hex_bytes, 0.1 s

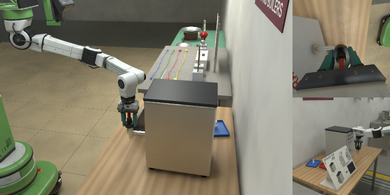R -101 698 1124, 0 100 0, -99 0 16, 45. Base. Camera 888, -1 44 90, 100 3 0

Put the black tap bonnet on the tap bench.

7FF8027F28007F367CA0D800800800
